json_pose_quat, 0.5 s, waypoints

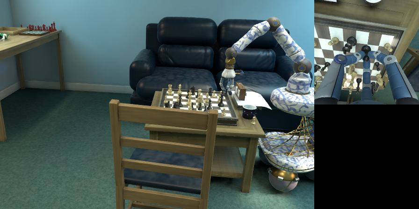R 531 21 198, 0 0 -100, 37 93 0, 9, tips 0 -13 146, 10 6 147, -11 6 146. Base. Camera 833 2010 839, 8 -93 -36, -99 -10 3
{"arm": {"position": [0.531, 0.021, 0.198], "rotation": [0.000, -0.188, -0.982, 0.001], "gripper": 0.009, "thumb": [0.000, -0.013, 0.146], "index": [0.010, 0.006, 0.147], "middle": [-0.011, 0.006, 0.146]}, "base": [0.000, 0.000, 0.000]}

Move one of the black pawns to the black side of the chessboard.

{"arm": {"position": [0.527, 0.057, 0.120], "rotation": [0.000, -0.188, -0.982, -0.001], "gripper": 0.000, "thumb": [0.000, -0.007, 0.144], "index": [0.001, 0.000, 0.142], "middle": [-0.001, 0.001, 0.141]}}
